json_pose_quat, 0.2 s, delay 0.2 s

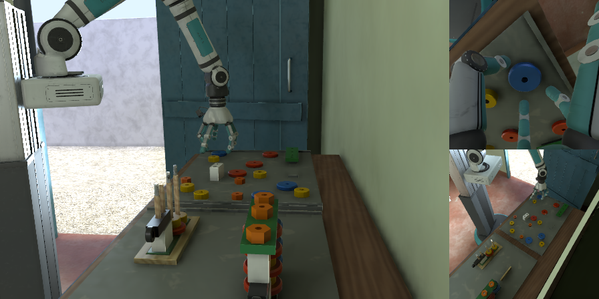R 550 85 40, 0 0 -100, 92 -39 0, 75, tips 0 -45 147, 113 -37 129, 27 37 147, -27 37 147, -112 -37 129. Base. Camera 213 -1340 358, 24 95 -22, 97 -25 -3
{"arm": {"position": [0.550, 0.085, 0.040], "rotation": [0.001, 0.833, 0.553, -0.001], "gripper": 0.075, "thumb": [0.000, -0.045, 0.147], "index": [0.113, -0.037, 0.129], "middle": [0.027, 0.037, 0.147], "ring": [-0.027, 0.037, 0.147], "little": [-0.112, -0.037, 0.129]}, "base": [0.000, 0.000, 0.000]}

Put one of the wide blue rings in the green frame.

{"arm": {"position": [0.550, 0.086, 0.027], "gripper": 0.057, "thumb": [0.000, -0.035, 0.145], "middle": [0.021, 0.029, 0.146], "ring": [-0.021, 0.028, 0.145], "little": [-0.112, -0.036, 0.130]}}
